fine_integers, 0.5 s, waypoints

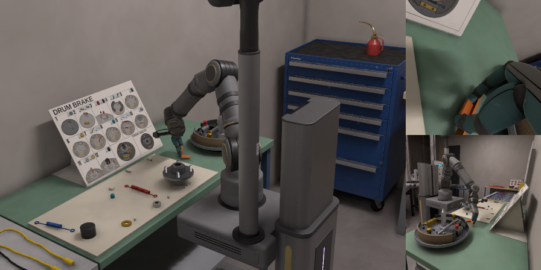R 493 -231 877, -11 -8 -99, 61 -80 0, 11, tips 13 22 105, 13 54 106, 6 37 53. Base. Camera -655 1144 1689, 55 -74 -38, -81 -59 -3
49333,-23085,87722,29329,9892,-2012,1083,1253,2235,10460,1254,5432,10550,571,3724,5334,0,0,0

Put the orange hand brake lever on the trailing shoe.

48641,-22777,87344,27515,13859,-1877,0,1373,3168,10265,1366,4530,10318,565,3726,5325,1,-15,0
